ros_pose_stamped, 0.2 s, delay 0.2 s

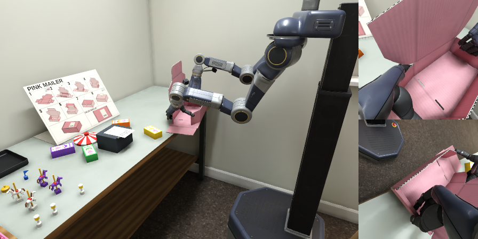R 596 -129 850, 38 -33 -87, -37 81 -46, 0, tips 17 30 125, 21 56 124, 5 34 105, -12 54 121, -28 57 109. L 546 119 826, -27 -54 -80, -96 16 21, 96, tips 14 26 114, 21 -122 114, 4 -121 115, -12 -117 115, -28 -114 95. Base. Camera -23 1152 1324, 45 -79 -41, -87 -49 -2
right_pose: {position: {x: 0.5960, y: -0.1286, z: 0.8499}, orientation: {x: -0.228, y: 0.939, z: -0.211, w: 0.150}}
right_gripper: {position: 0.0000}
right_thumb: {thumb_x: 0.0166, thumb_y: 0.0303, thumb_z: 0.1248}
right_index: {index_x: 0.0207, index_y: 0.0559, index_z: 0.1241}
right_middle: {middle_x: 0.0053, middle_y: 0.0338, middle_z: 0.1048}
right_ring: {ring_x: -0.0123, ring_y: 0.0544, ring_z: 0.1214}
right_little: {little_x: -0.0281, little_y: 0.0566, little_z: 0.1091}
left_pose: {position: {x: 0.5461, y: 0.1195, z: 0.8255}, orientation: {x: 0.638, y: -0.701, z: 0.117, w: 0.296}}
left_gripper: {position: 0.0960}
left_thumb: {thumb_x: 0.0144, thumb_y: 0.0265, thumb_z: 0.1143}
left_index: {index_x: 0.0212, index_y: -0.1221, index_z: 0.1136}
left_middle: {middle_x: 0.0039, middle_y: -0.1212, middle_z: 0.1149}
left_ring: {ring_x: -0.0121, ring_y: -0.1174, ring_z: 0.1150}
left_little: {little_x: -0.0282, little_y: -0.1144, little_z: 0.0948}
base: {forward: 0.0000, left: 0.0000, turn_left: 0.000}

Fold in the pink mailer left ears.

right_pose: {position: {x: 0.5943, y: -0.1355, z: 0.8288}, orientation: {x: -0.228, y: 0.941, z: -0.209, w: 0.134}}
right_gripper: {position: 0.0006}
right_thumb: {thumb_x: 0.0155, thumb_y: 0.0418, thumb_z: 0.1219}
right_index: {index_x: 0.0207, index_y: 0.0557, index_z: 0.1241}
right_middle: {middle_x: 0.0042, middle_y: 0.0571, middle_z: 0.1244}
right_ring: {ring_x: -0.0123, ring_y: 0.0543, ring_z: 0.1214}
right_little: {little_x: -0.0280, little_y: 0.0566, little_z: 0.1091}
left_pose: {position: {x: 0.5469, y: 0.1184, z: 0.8236}, orientation: {x: 0.638, y: -0.701, z: 0.113, w: 0.298}}
left_thumb: {thumb_x: 0.0147, thumb_y: 0.0237, thumb_z: 0.1157}
left_index: {index_x: 0.0212, index_y: -0.1161, index_z: 0.1166}
left_middle: {middle_x: 0.0039, middle_y: -0.1205, middle_z: 0.1156}
left_ring: {ring_x: -0.0121, ring_y: -0.1160, ring_z: 0.1165}
left_little: {little_x: -0.0281, little_y: -0.1127, little_z: 0.0965}
base: {forward: 0.0000, left: 0.0001, turn_left: 0.000}
